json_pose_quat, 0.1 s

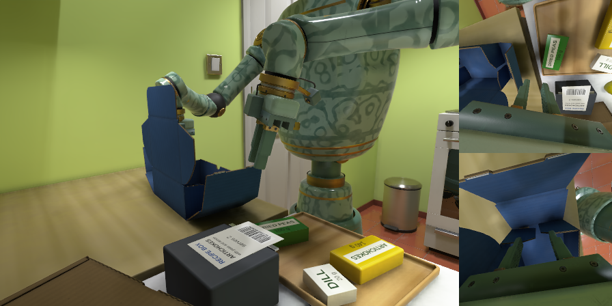R 491 -123 90, 1 -1 -100, -99 -10 0, 53. L 451 247 159, 19 -19 -96, 27 95 -13, 24. Base. Camera 742 677 279, -47 -86 -20, -88 48 -3
{"right": {"position": [0.491, -0.123, 0.090], "rotation": [0.002, 0.742, -0.670, 0.005], "gripper": 0.053}, "left": {"position": [0.451, 0.247, 0.159], "rotation": [0.107, 0.129, 0.982, -0.082], "gripper": 0.024}, "base": [0.000, 0.000, 0.000]}

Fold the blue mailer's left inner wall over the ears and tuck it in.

{"right": {"position": [0.488, -0.123, 0.082], "rotation": [0.002, 0.742, -0.670, 0.003], "gripper": 0.054}, "left": {"position": [0.453, 0.264, 0.121], "rotation": [0.101, 0.046, 0.991, -0.076]}}
